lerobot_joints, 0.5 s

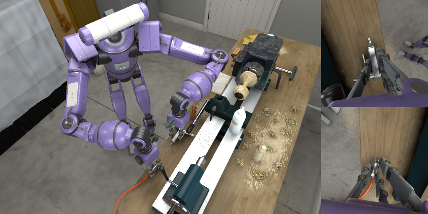R joints 91 38 -53 86 -116 90 -60, 657 19 38, 17 9 -98, 84 51 19, 20. L joints 72 75 -48 121 -103 83 11, 513 193 35, 10 -8 -99, -77 -64 -3, 22. Torso joints 423. Camera 1079 -7 1050, -60 13 -79, 28 96 -6
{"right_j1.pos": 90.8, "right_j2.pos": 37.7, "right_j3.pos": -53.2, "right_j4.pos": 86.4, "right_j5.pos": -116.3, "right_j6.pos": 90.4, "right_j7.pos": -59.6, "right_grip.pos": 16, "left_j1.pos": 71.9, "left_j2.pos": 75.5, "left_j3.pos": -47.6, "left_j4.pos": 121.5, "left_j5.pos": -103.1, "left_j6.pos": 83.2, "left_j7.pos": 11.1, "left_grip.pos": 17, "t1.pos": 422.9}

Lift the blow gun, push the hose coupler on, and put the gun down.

{"right_j1.pos": 89.2, "right_j2.pos": 45.2, "right_j3.pos": -53.1, "right_j4.pos": 106.9, "right_j5.pos": -125.9, "right_j6.pos": 89.0, "right_j7.pos": -51.3, "right_grip.pos": 0, "left_j1.pos": 71.4, "left_j2.pos": 78.0, "left_j3.pos": -41.8, "left_j4.pos": 124.3, "left_j5.pos": -93.6, "left_j6.pos": 79.4, "left_j7.pos": 8.6, "left_grip.pos": 0, "t1.pos": 423.0}
